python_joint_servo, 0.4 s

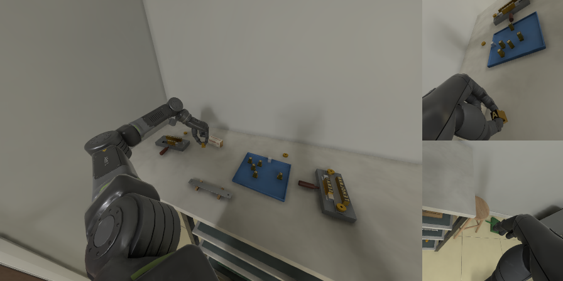R joints 5 80 46 130 -91 102 -147, 319 -387 241, 0 0 -100, 100 0 0, 96, tips 15 -12 123, 21 106 124, 4 106 125, -13 107 122, -28 104 102. L joints 123 100 -112 77 121 -76 -64, 357 596 89, 6 -5 -100, -78 62 -8, 2, tips 15 -34 124, 16 -58 125, 7 -44 63, -10 -42 56, -22 -41 51. Torso joints 247. Base. Head 56 32. Camera 81 75 504, 44 70 -57, 82 -57 -7
right.servo_j([0.089, 1.389, 0.803, 2.269, -1.580, 1.785, -2.566])
right.gripper.move(0.096)
right.move_thumb(0.015, -0.012, 0.123)
right.move_index(0.021, 0.106, 0.124)
right.move_middle(0.004, 0.106, 0.125)
right.move_ring(-0.013, 0.107, 0.122)
right.move_little(-0.028, 0.104, 0.102)
left.servo_j([2.150, 1.743, -1.948, 1.343, 2.104, -1.319, -1.109])
left.gripper.move(0.002)
left.move_thumb(0.015, -0.034, 0.124)
left.move_index(0.016, -0.058, 0.125)
left.move_middle(0.007, -0.044, 0.063)
left.move_ring(-0.010, -0.042, 0.056)
left.move_little(-0.022, -0.041, 0.051)
torso.move(0.247)
base.move(0.000, 0.000, 0.000)
head.move(0.969, 0.561)

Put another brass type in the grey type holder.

right.servo_j([0.090, 1.390, 0.803, 2.269, -1.580, 1.785, -2.565])
left.servo_j([2.108, 1.945, -1.782, 1.328, 1.868, -1.177, -0.777])
left.gripper.move(0.000)
left.move_thumb(0.016, -0.048, 0.120)
left.move_index(0.018, -0.045, 0.120)
left.move_ring(-0.010, -0.042, 0.057)
left.move_little(-0.021, -0.040, 0.052)
